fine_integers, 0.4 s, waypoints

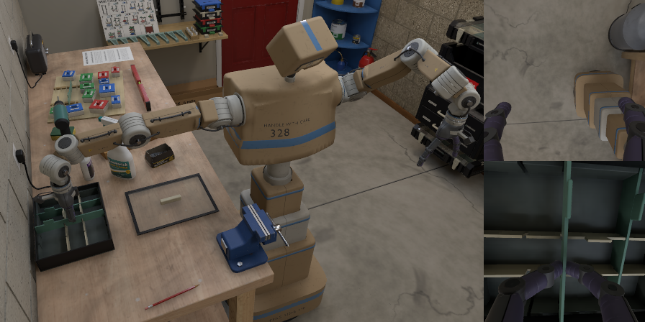R 86 -827 946, -8 -1 -100, -100 -3 8, 0, tips 0 -8 145, 0 6 146. L 440 356 1148, 0 0 -100, 0 -100 0, 126, tips 0 75 146, 0 -74 147. Base. Camera 1158 -657 1965, -72 30 -63, 37 93 2
8618,-82679,94576,22118,-21387,-725,0,0,-789,14504,0,614,14568,44005,35647,114771,-31413,5,43,12610,0,7454,14602,0,-7408,14653,0,0,0

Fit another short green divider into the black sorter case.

8754,-82649,94463,22103,-21382,-713,0,0,1231,13395,0,-2560,12474,44000,35621,114788,-31415,6,30,12610,0,7454,14602,0,-7408,14653,21,2,-2
